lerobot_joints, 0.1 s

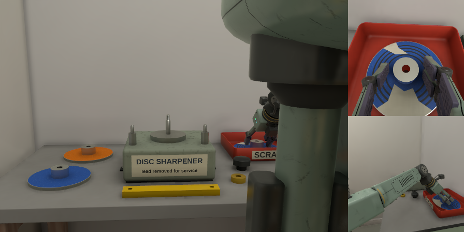R joints 62 99 -81 105 -110 62 45, 875 -53 41, 71 6 -70, 10 -100 1, 61. Torso joints 606. Camera -129 240 304, 98 -1 -18, -1 -100 0
{"j1.pos": 61.7, "j2.pos": 99.1, "j3.pos": -80.6, "j4.pos": 105.3, "j5.pos": -109.6, "j6.pos": 62.4, "j7.pos": 45.4, "grip.pos": 51, "t1.pos": 605.7}

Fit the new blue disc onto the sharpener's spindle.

{"j1.pos": 62.2, "j2.pos": 99.8, "j3.pos": -79.6, "j4.pos": 105.6, "j5.pos": -108.6, "j6.pos": 63.1, "j7.pos": 45.2, "grip.pos": 51, "t1.pos": 605.8}
